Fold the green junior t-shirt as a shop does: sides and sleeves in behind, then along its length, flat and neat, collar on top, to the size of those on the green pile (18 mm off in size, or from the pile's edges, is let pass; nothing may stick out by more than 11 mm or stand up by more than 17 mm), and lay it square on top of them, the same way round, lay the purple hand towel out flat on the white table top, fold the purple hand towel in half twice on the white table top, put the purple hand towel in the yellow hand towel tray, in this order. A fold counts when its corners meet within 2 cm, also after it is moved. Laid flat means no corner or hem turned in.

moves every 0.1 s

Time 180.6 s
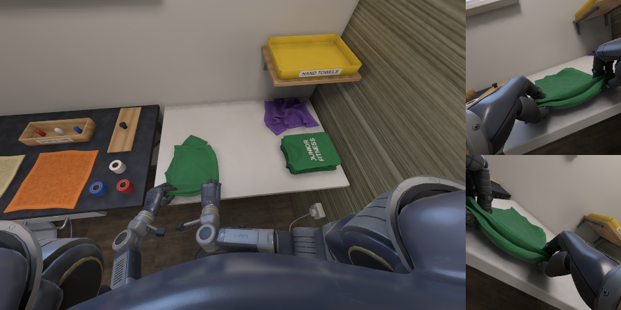C559 R475675312499584554491447584004t516538624i522557627m504557627r487558623l471558611e555630256 L436675308537577553509553416005t516463624i521443626m504442625r487444622l471444610e450617200 E494560

R501499491503500501500t499482499i499518498m500516498r501514499l501514499 L502499491503500500500t499517500i499482498m500484499r501486499
R502499490503500500500t500486500i500512499r501506499l502507499 L502499491503500500500m501491500r501492499l501492499
R502499490t500495500i500503499m500503500l501503499 L501498490t500504500i500497500m500497500l501495500
R502499489501500500500t500500501i500499500 L501498489502500500500
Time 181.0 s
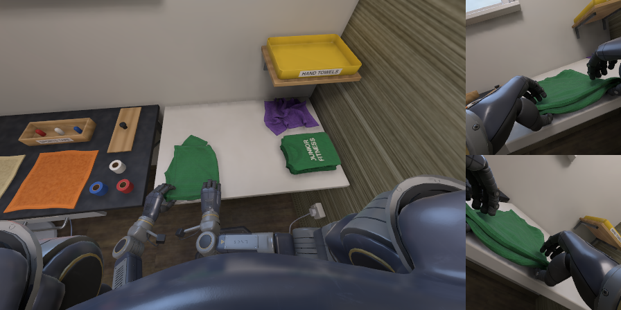C559 R475675309499582557491443582037t515521624i521573625m504573625r488572622l473573609e555630256 L436674304536575556509557418037t515479624i521426625m504427625r488428621l472428609e453615199 E494560

R502499488501501500500m500499501 L502499488m500501500
R502499488501500500500m500499500 L502499488t500499500i500501500
R501498489501500500500t500501500i500499500 L502498489501501500500
R502499488 L502499489
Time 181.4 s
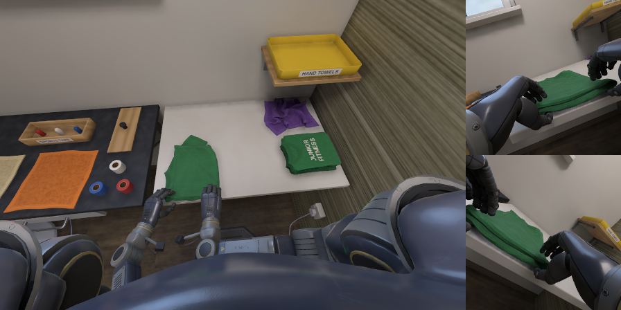C559 R475674304499581558492442581035t515522625i521572625m504572625r488572622l473574609e555630256 L437674299537574557508558419035t515478624i521428625m504428625r488428621l473426610e455613197 E494560

R502499489 L501500489
R502499490 L501499490
R501499492 L502499492
R501499494 L501499494
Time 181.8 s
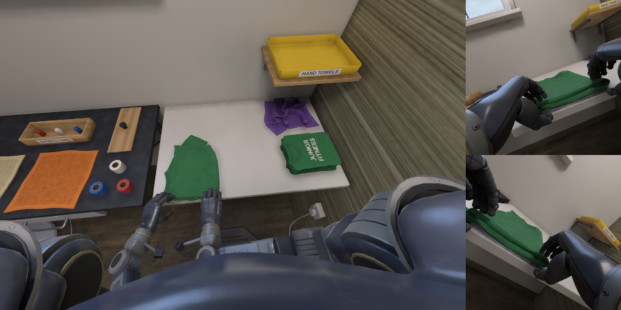C559 R476674299499581558492442581034t515522625i521571625m504572625r488572622l473574609e555630256 L437674295537574557508558419035t515478624i521428625m504428625r488428621l473426610e457612195 E494560

R503496497499500500500 L499496496499500500500
R505493499496500500500 L497492498496500500500e494493491
R506490500494500500500 L497490498494500500500e489491489
R506487500493500499500 L497487499493500499500
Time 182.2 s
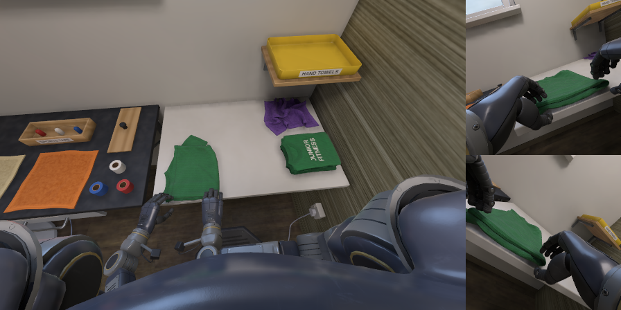C559 R478671298499584554492446584034t515522625i521571625m504572625r488572622l473574609e558629251 L436671294537576553508554416035t515478624i521428625m504428625r488428621l473426610e454609192 E494560

R506484501493500499500 L496485500492500499500
R506483502492500499500 L496484501491500499500
R506483503491500499500 L496483501490500499500
R506483504490500499500 L495482502490500499500
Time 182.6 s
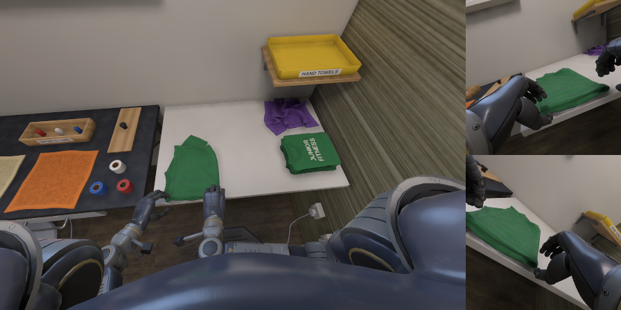C559 R480664299501590543491457590034t515522625i521571625m504572625r488572622l473574609e561629246 L434664294538582542509542410035t515478624i521428625m504428625r488428621l473426610e446604187 E494560

R505483507489500499500 L496483506490499499500
R505484510490500499500 L496483509490499499500e461490497
R505484512491500499500 L495484512491500499500
R505485514491500499500 L495485513491500499500
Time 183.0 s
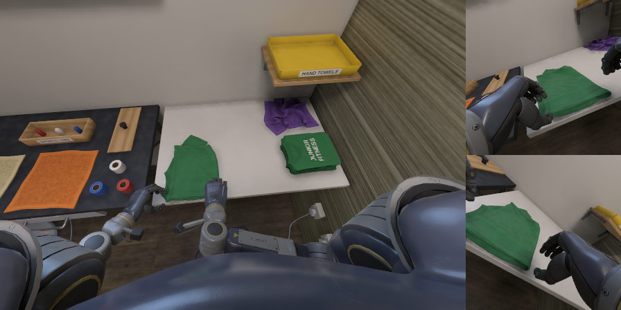C559 R482657302502596528490472596034t515522625i521571625m504572625r488572622l473574609e560629246 L432657297539587529509528404035t515478624i521428625m504428625r488428621l473426610e431600185 E494560

R505487515491500499500 L495487514492499499500
R505490514492500499500 L495489513493499499500
R505492512494500500500 L496491511494500499500
R505493510496500500500 L497493509495500500500
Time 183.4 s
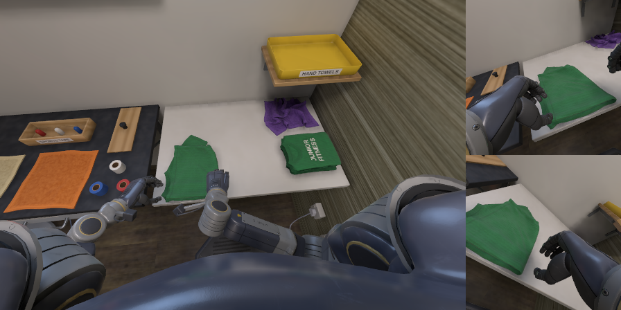C559 R484653308503599516490484598034t515522625i521571625m504572625r488572622l473574609e557629249 L430652302541589519510517402035t515478624i521428625m504428625r488428621l473426610e422603191 E494560

R504496505 L498496505
R502498501 L500498500499500500500
hold
L501500499
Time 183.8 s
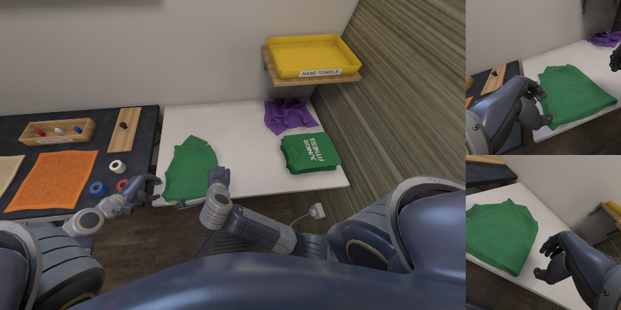C559 R485652309504599515490486598034t515522625i521571625m504572625r488572622l473574609e557629250 L429651303540590517510514401035t515478624i521428625m504428625r488428621l473426610e421604193 E494560

hold
Le512507501
Le525515504
Le531518507
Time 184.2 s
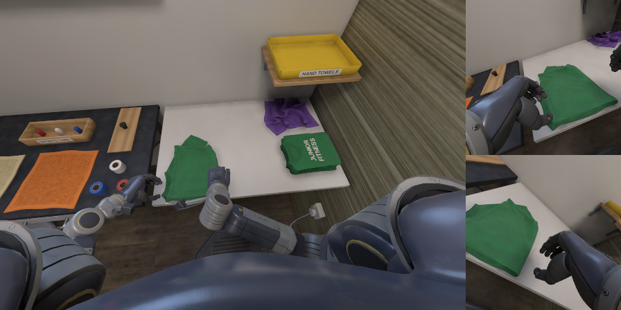C559 R485652309504599515490486598034t515522625i521571625m504572625r488572622l473574609e557629250 L429652303541590517510514401035t515478624i521428625m504428625r488428621l473426610e426608194 E494560

Le531517509
Le530516511
Le529515512
Le528514514
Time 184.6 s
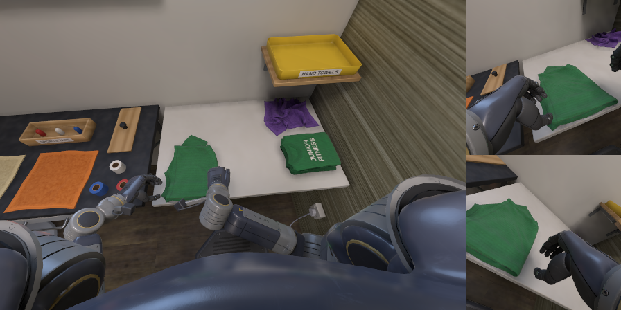C559 R485652309504599515490486598034t515522625i521571625m504572625r488572622l473574609e557629250 L429652303540590517510514401035t515478624i521428625m504428625r488428621l473426610e439615198 E494560

Le526512515
Le524511515
Le522509515
Le521508515
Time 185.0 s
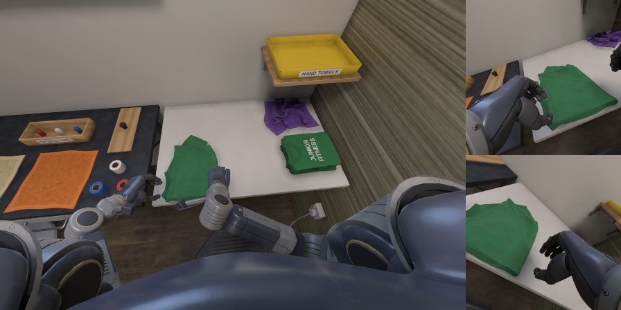C559 R485652309504599515490486598034t515522625i521571625m504572625r488572622l473574609e557629250 L429652303540590517510514401035t515478624i521428625m504428625r488428621l473426610e450619205 E494560

Rt500502500i500499500m500498500r500499500l500498500 Lt500498500i500502500m500502500r500502500l500501500e518507515
R500500499499498500500t500505499m500499500 L500499504500502501500t500495500m500501500l500502500
R500500500499495500500t500501500m500499500l500499500 L500499511499504502500t500499500i500501500m500501500r500501500l500500499
R500500500498493500500i500499500 L500500515499506502500t500494499i500503500m500502500l500501500
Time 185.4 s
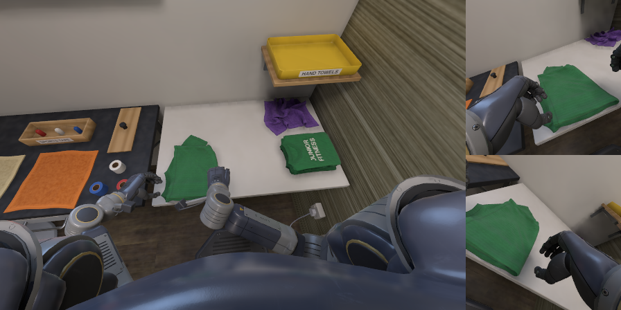C559 R485652309503599514486486598030t515525624i521571625m504570625r488571622l472572609e557629249 L429652306540591515507514401030t515475624i521430625m504430625r488429621l473427609e453623212 E494560

R499500499498492500500 L500500517499507503500t500501500i500501500m500501500
R497500500499492500500 L500500518499508504500l500501500
R497500500498491500500 L500500520499509504500i500499500m500499500
R496501500498490500500 L499501521499509504500
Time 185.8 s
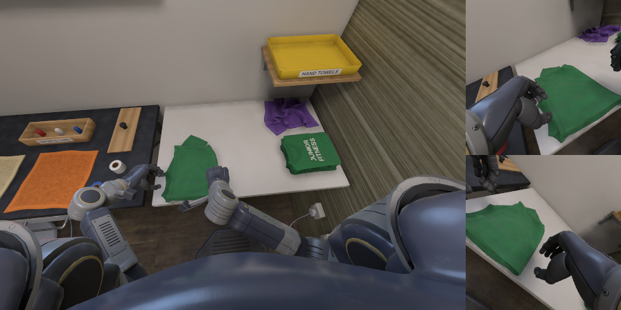C559 R483652309502599511474490596031t515524625i521570625m504570625r488571622l472573609e558629247 L428652314537593509494512401030t515475624i521431625m504431625r488429621l472428609e451627225 E494560

R495501499498489500500 L499501522499509504500
R494502499498488500500 L500501523499510505500
R493502499497488500500 L500502523499511505500
R491502499497488500500 L500502524499512505500
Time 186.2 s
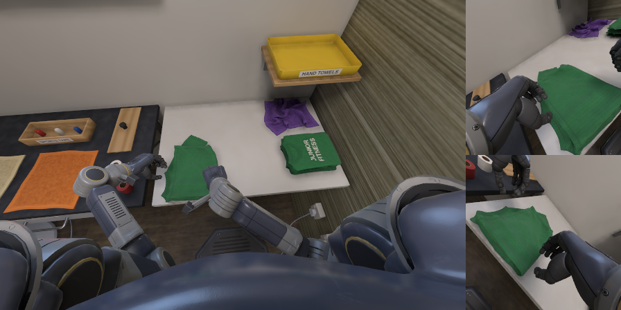C559 R480653309501600507457494590031t515524625i521570625m504570625r488571622l472573609e557629246 L428653324531595502478509403030t515476624i521430625m504430625r488429621l472428609e450630242 E494560

R490502499498487500500 L500502524499512505500
R489503498497486500500 L501503524499512506500
R488503498497486500500 L501503523499512506500
R487503498497486500500 L501503523499513506500
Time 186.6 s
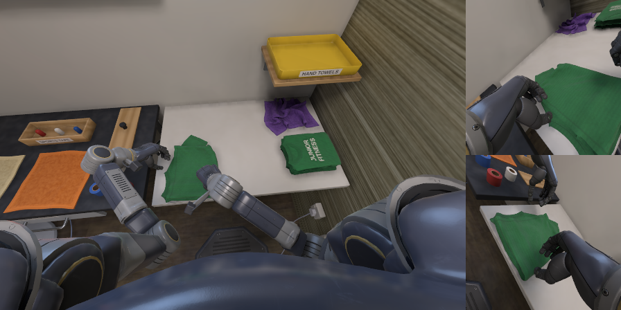C559 R475654309500600503439498579031t515524625i521570625m504570625r488571622l472573609e556629249 L427655334523597495459505409031t515476624i521430625m504430625r488429621l472428609e449628259 E494560

R487503498497486500500 L502504523499513506500
R486503499498486500500 L502504522500513505500
R484504498499486500500 L501504520501513504500
R482505497500486500500 L501504519502513504500
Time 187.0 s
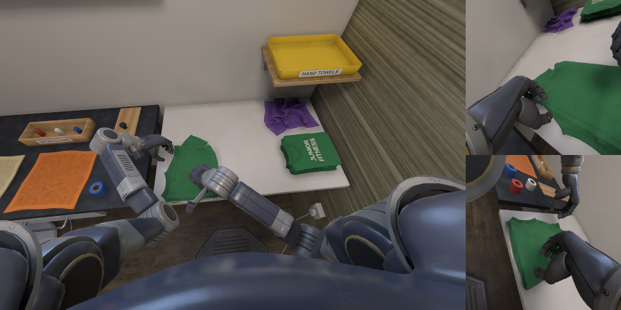C560 R469656308500600500423500564031t515524625i521570625m504570625r488571622l472573609e553630255 L427657344514599490441501419031t515476624i521430625m504430625r488429621l472428609e447624271 E494560

R481506496500486501500 L502505519503513503500
R479507496500486501500 L503506518504513503500
R478507497500486500500 L503507516504512503500
R477507497500486500500 L502507515503512502500
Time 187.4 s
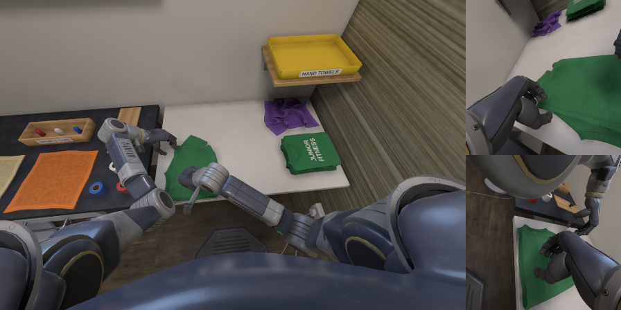C560 R459659307500600500411500546031t515524625i521570625m504570625r488571622l472573609e550629264 L428660353508599493426501432031t515476624i521430625m504430625r488429621l472428609e444620279 E494560

R476508496500487501500e491495525 L503507515503512502500
R476508496500488501500 L503507513503511502500
R477507497500489500500 L503507512503511502500
R478507496500489500500 L503507511503510502500
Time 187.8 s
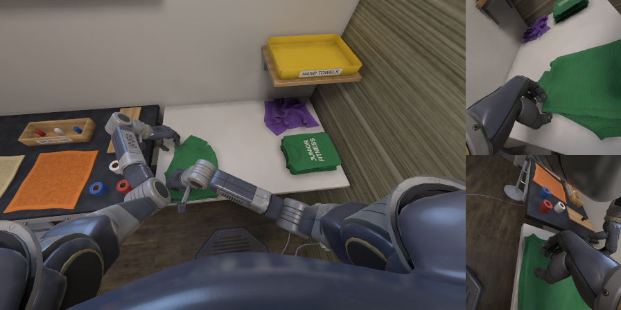C560 R448663306501600499404501528031t515524625i521570625m504570625r488571622l472573609e545626274 L429664359504600496415501447031t515476624i521430625m504430625r488429621l472428609e441616285 E494560

R478507497501490501500 L503507509503509502500
R479507497500491501500 L503506508502508502500
R481506497500492501500 L503505507502508501500
R483505497500492501500 L503505506502507501500
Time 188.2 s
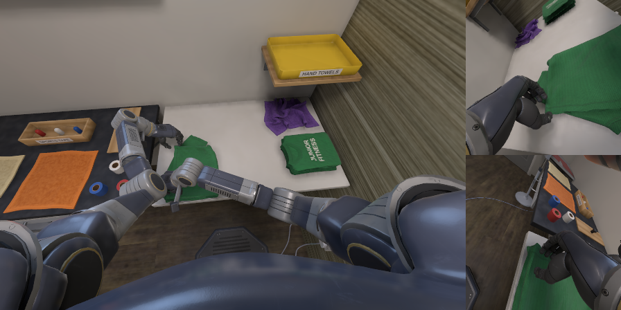C560 R439667305500600500401500514031t515524625i521570625m504570625r488571622l472573609e539623281 L430667363501600498409501459031t515476624i521430625m504430625r488429621l472428609e438612289 E494560

R485505497500493500500 L503504505502506501500
R491503498500496500500 L502502503501504501500
hold
hold
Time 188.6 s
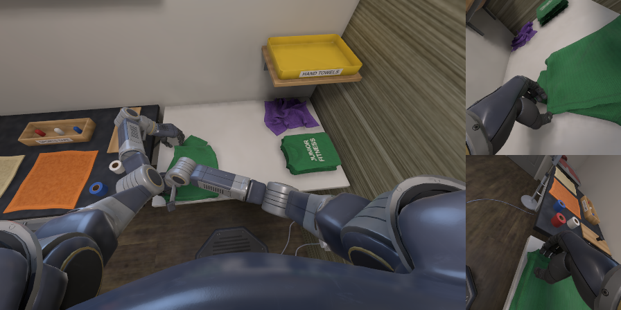C560 R434668304500600499400501507031t515524625i521570625m504570625r488571622l472573609e535621284 L430669365500600500407500464031t515476624i521430625m504430625r488429621l472428609e437610291 E494560

hold
R501499499
hold
hold
L502499500
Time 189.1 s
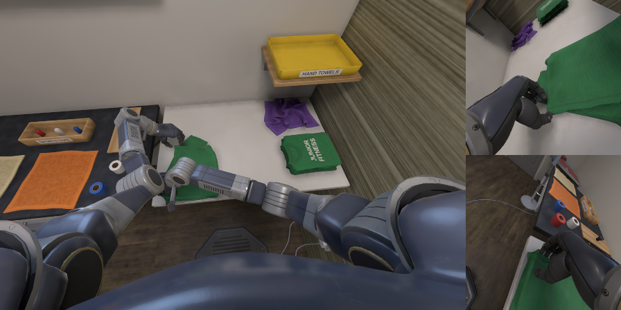C560 R434668304500600499400500507031t515524625i521570625m504570625r488571622l472573609e535621284 L430669365500600500407500464031t515476624i521430625m504430625r488429621l472428609e437610291 E494560

hold
hold
hold
R501503499 L501502499
R500506499 L501506499
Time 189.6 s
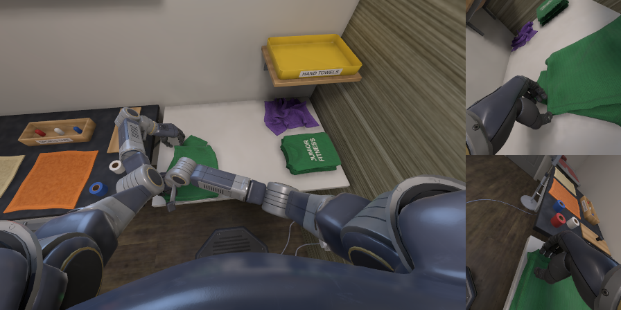C560 R434669304500600500400500507031t515524625i521570625m504570625r488571622l472573609e535621284 L430669365500600500407500464031t515476624i521430625m504430625r488429621l472428609e437610292 E494560

R500509499 L501510499
R500510500 L501511499
R500511500 L501511499
R500511500 L501511499
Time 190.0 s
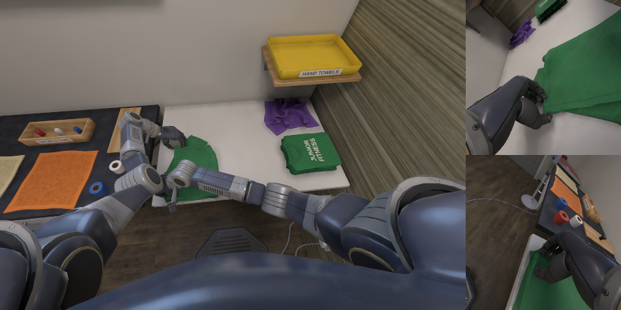C560 R434673304500600499400500507031t515524625i521570625m504570625r488571622l472573609e535621284 L430674366500600500407500464031t515476624i521430625m504430625r488429621l472428609e436609292 E494560

R500509499 L501510498
R501507499 L501508499
R501504499 L501504499
hold
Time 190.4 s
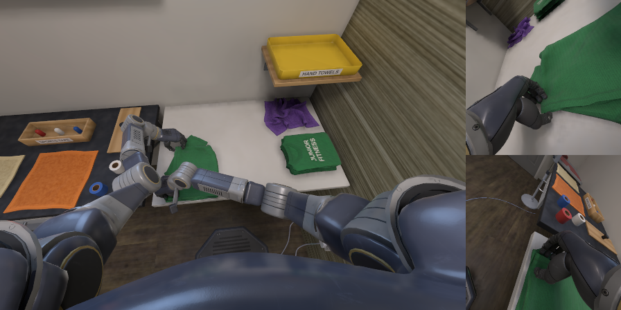C560 R433677304500600499400500507031t515523625i521570625m504570625r488571622l472573609e534621284 L430678366500600500407500464030t515476624i521431625m504430625r488429621l472428609e435609293 E494560

hold
R502500499t500505500i500497500m500496500r500496500l500496500 L503500499t500497500i500503500m500504500r500503500l500504500
R503500499m500495500r500495500l500495500 L504500500t500496500i500504500m500505500r500504500l500505500
R504500499t500505500i500496500r500495500l500495500 L505499500t500496500r500504500l500505500
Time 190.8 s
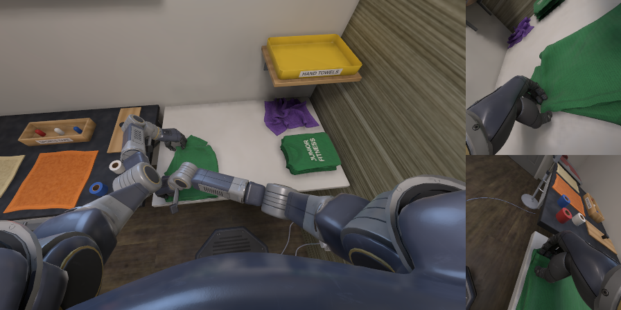C560 R434677304500600499400500507025t515527625i521567625m504567625r488567622l472569609e535621284 L431678366500600500407500464024t515473624i521434625m504433625r488432621l472432609e435609293 E494560

R504499499t500505500i500496500m500495500r500495500l500495500 L504499500t500496500i500504500m500505500r500504500l500505500
R504499499t500505500m500495500r500495500l500495500 L504500500t500497500i500503500m500505500r500504500l500505500
R503500499t500505500i500496500m500495500r500495500l500495500 L505500500t500497500i500503500m500505500r500504500l500505500
R503500499t500505500i500496500m500495500r500495500l500495500 L505499500t500497500i500503500m500505500r500504500l500505500
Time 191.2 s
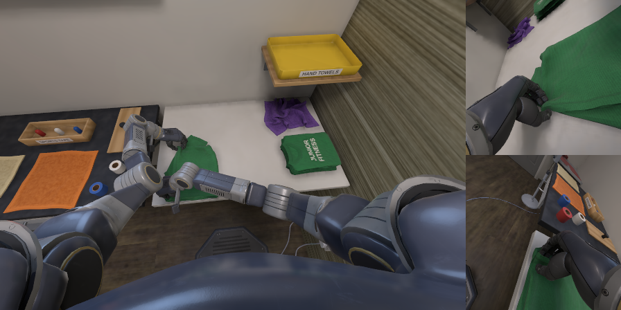C560 R435677304500600499400500507015t514532625i521563625m504561625r488561622l472563609e536621283 L433678366500600500407500464015t515469624i521439625m504439625r488437621l472438609e436609293 E494560

R504499500t500506500i500496500m500495500r500495500l500495500 L504499500t500496500i500502501m500505500r500504500l500505500
R504499500t501506499i500496500m500495500r500495500l500495500 L504499500t500496500i500502501m500505500r500504500l500505500
R503500499t501507499i500496500m500494499r500494500l500495500 L505499501t500496500i500503501m500505500r500504500l500505500
Rt500506499i500495500m500494499r500494500l500495500 Lt500496500i501504500m500505500r500504500l500505500
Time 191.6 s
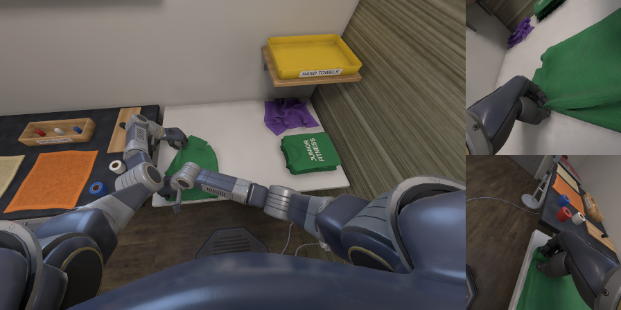C560 R436677304500600499400500507007t515536625i521559626m504557626r488555622l472556609e537622283 L434678367500600500407500464006t515465624i520444625m504445626r488442621l472444609e437609293 E494560

R502500499i500495500m500494500r500494500l501495500 Lt500495500i501505500m500505500r500504500l501505500
Rt500501499i500494499m500494499r500494499l501495500 L501500499t500495500i500505500m500506500r500504500l501506500
Ri500493499m500493499r500494499l500495500 Lt500495500i500505500m500506500r500504500
Ri500493499m500492498 Lt500493499i500506499m500506499r500504500
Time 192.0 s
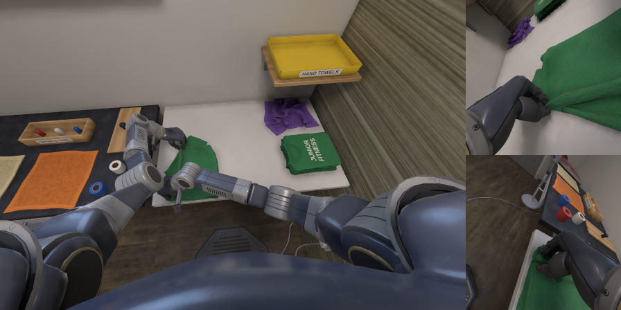C560 R436677304500600499400500507006t514532625i521555626m503553627r487548622l472550609e537622282 L434678367500600500407500464001t515464626i521448626m504449627r488447621l473450609e437609293 E494560

Rt501504499i500494500r500498500l500498500 Lt500495499m500503499r500505500
Ri500494499 Lt502478492i499511496m501507496r500506500
Rm501497499 Lt504462481i497519491m501512493
Rt502523493i499489496m502492497 Lt507451471i496526486m501515491
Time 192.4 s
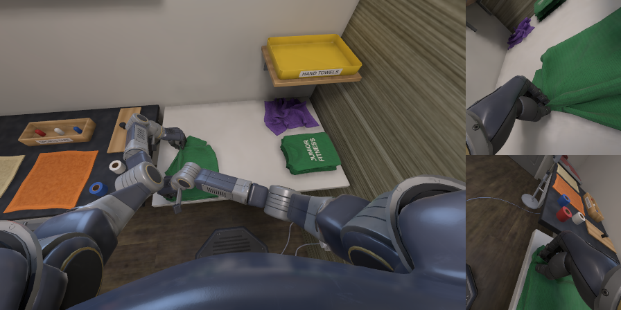C560 R436677304500600499400500507005t514531625i521552626m503551627r487547622l472549609e537622282 L434678367500600500407500464000t515463625i522449626m503450626r488453622l473451609e437608293 E494560

Rt505539483i498481491m502488494
R501496499t507549472i497475486m502484490 L501496498501500501500
R502489499500500501500i497475486m501483490 L501489498m501515491
R503484499500500502500t507548472 L502484499501500502500i496527486
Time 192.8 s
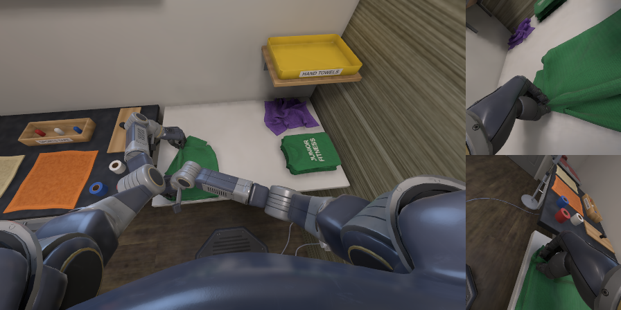C560 R437674304499600499400499507002t514534625i521550626m503552627r487547622l472549609e537622282 L434675367499600501407500464000t516462625i522448626m504450626r488453621l473451609e438610292 E494560

R503483500500500502500i497475487 L503482499502500502500
R503483500 L505482498502500502500
R505483499500500501500 L505483499501500502500
R506483500500500502500t508548472i497474486 L505483500501500502500
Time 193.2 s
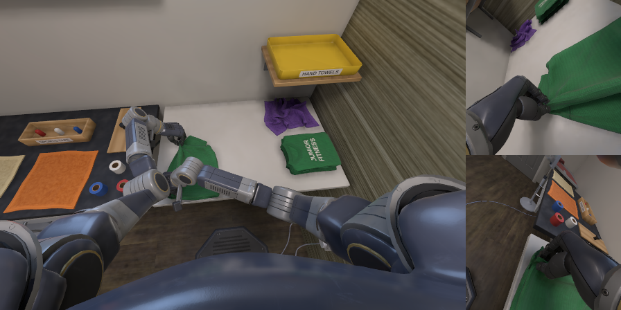C560 R438666304497600499400497507002t514534625i521551626m503552627r487547622l472549609e539623282 L436668367496600503407497464000t515462625i522448626m504451626r488453621l473451609e441612289 E494560

R506484500 L506484499501500502500
R505488499 L506487499
R503494499
hold
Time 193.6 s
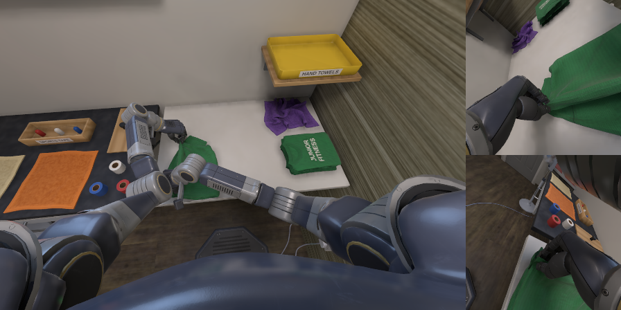C560 R440662304496600499400496507002t514534625i521551626m503552627r487547622l472549609e540623281 L437664367494600504407496464000t515462625i522448626m504451626r488453621l473451609e442613289 E494560

hold
hold
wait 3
R501499498
hold
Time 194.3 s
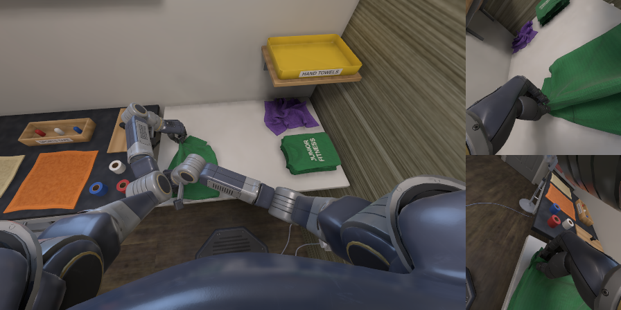C560 R440662304496600499400496507002t514534625i521551626m503552627r487547622l472549609e540623281 L437664367494600504407496464000t515462625i522448626m504451626r488453621l473451609e442613289 E494560

R501499499
hold
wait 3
R499504499
R497508499
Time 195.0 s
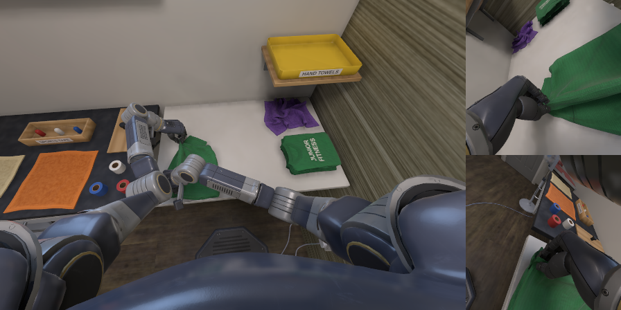C560 R439664304496600499400496507002t514534625i521551626m503552627r487547622l472549609e540623281 L437664367494600504407496464000t515462625i522448626m504451626r488453621l473451609e442613289 E494560

R496512498500500499500
R496514498500500498500
R496515498
R496515499501500499500
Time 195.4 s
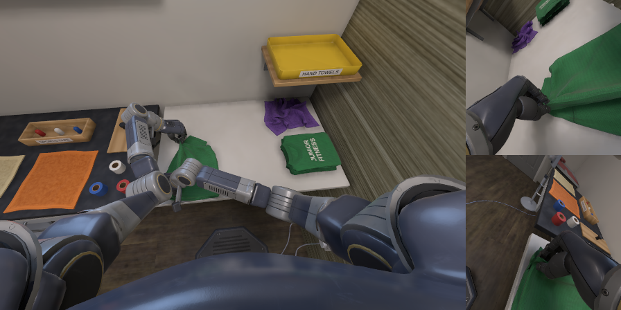C560 R437670304498600499400498507002t514534625i521551626m503552627r487547622l472549609e538623282 L437664367494600504407496464000t515462625i522448626m504451626r488453621l473451609e442613289 E494560

R497513499501500499500
R498509499500500499500
R499505499
hold
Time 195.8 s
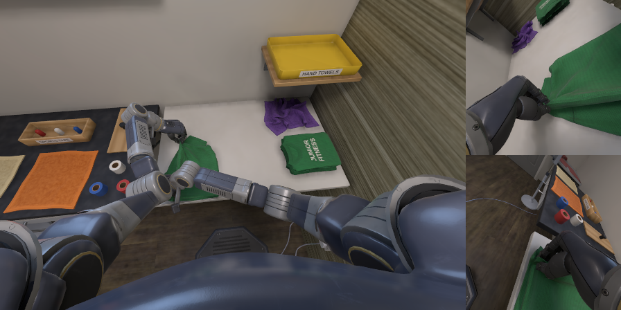C560 R436674304500600499400500507002t514534625i521551626m503552627r487547622l472549609e537622282 L437664367494600504407496464000t515462625i522448626m504451626r488453621l473451609e442613289 E494560

hold
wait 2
R501499499t507544477i497478489m502485492r500502500l500502500 L501497499
R500499499t504524490i499495496m501500496r499511501l498508501 L502496500
Rt501498498i500514500m500512498r499521500l498520501 L502495500
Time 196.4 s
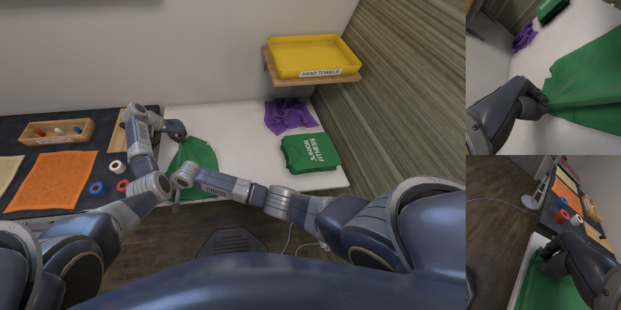C560 R436674304500600500400500507003t514536624i521553626m504555627r487554622l471554610e536622282 L438663367495600504407496464000t515462625i522448626m504451626r488453621l473451609e442613289 E494560

R499498499t501487500i499520501m499516499r500522500l500520500 L502495500
R499498499t501482500i499520499m500516498 L503494500
R499498499i500512499m500511499l501508499 L503494500
R499499499t500496500i500503499m500505499l501505499 L503494500
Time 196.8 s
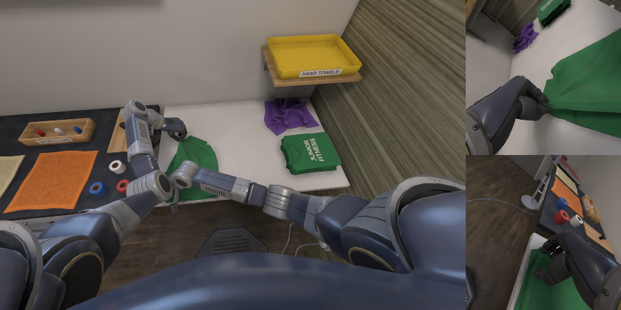C560 R435673304500600499400500507038t515520624i521574625m504572625r487572622l472573609e536622283 L438661368495600504407496464000t515462625i522448626m504451626r488453621l473451609e443613289 E494560

R499499499 L503493500
R499498500m500499500l501501500 L503494500
R499498500 L502495500
L502495499
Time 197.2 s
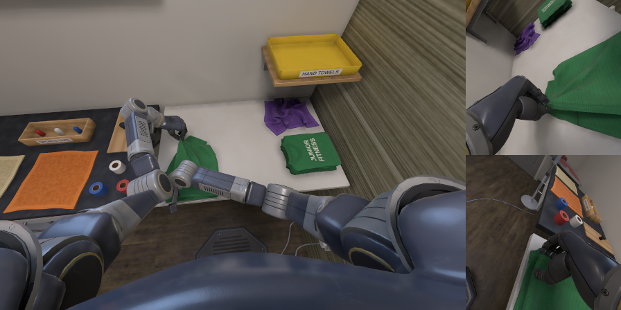C560 R434673304500600499400500507036t515521624i521572625m504572625r487572622l473574609e535621283 L439658368494600504407496464000t515462625i522448626m504451626r488453621l473451609e443613289 E494560

R500499499 L502496499
L502498499
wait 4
R501499499
Re497502495
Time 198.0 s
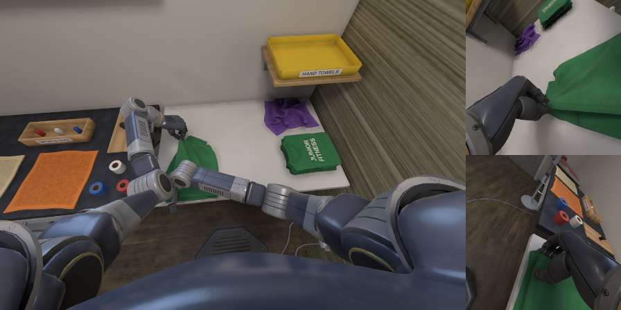C560 R434673304500600500400500507036t515521624i521572625m504572625r487572622l473574609e535621283 L439658368495600504407496464000t515462625i522448626m504451626r488453621l473451609e443612290 E494560

Re496503491
R500499500500500499500
R499497504
R498496508500500498500
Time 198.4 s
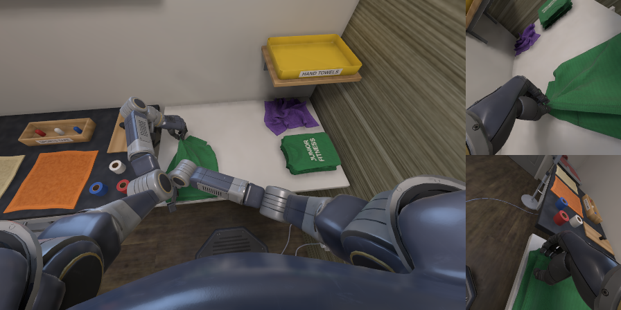C560 R433672305501600499400501507036t515521624i521572625m504572625r487572622l473574609e533621282 L439658368494600504407496464000t515462625i522448626m504451626r488453621l473451609e443612290 E494560

R497496511500500498500
R497497512500500498500
R498498513500500497500
R499500515500500497500
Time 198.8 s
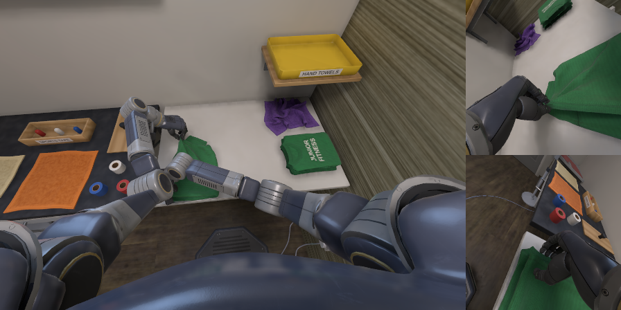C560 R432671310505600499400505507036t515521624i521572625m504572625r487572622l473574609e529618286 L439658368494600504407496464000t515462625i522448626m504451626r488453621l473451609e443612289 E494560

R500502517500500498500
R501503515500500498500
R502504510
R503506505500500499500
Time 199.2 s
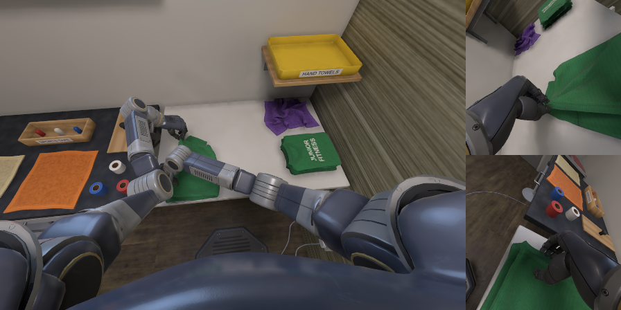C560 R432673317508600499401508507036t515521624i521572625m504572625r487572622l473574609e526615289 L439658368495600504407496464000t515462625i522448626m504451626r488453621l473451609e443612289 E494560

R502508501
R502507499
hold
hold
